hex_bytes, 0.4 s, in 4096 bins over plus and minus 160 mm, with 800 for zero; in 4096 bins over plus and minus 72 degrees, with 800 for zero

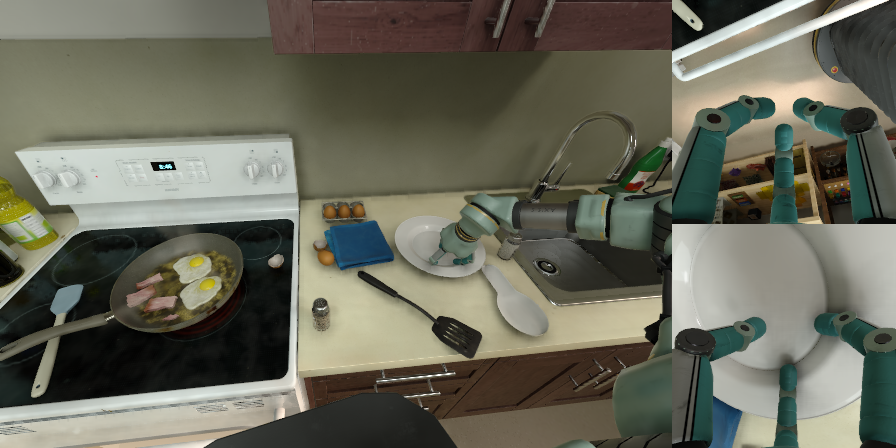R 321 563 530, 1 93 38, -1 38 -93, 52, tips 0 -27 147, 31 20 146, -30 23 144. L -439 362 78, 0 100 0, 96 0 27, 20, tips 0 18 147, 15 -9 147, -15 -9 147. Base. Head -15 40. Camera 648, 0 64 76, 100 0 0

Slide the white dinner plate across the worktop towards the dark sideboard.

80291A77380080080091F800800800800800800800800800800800800800800800DD2800800800800800800800800800800800800800800
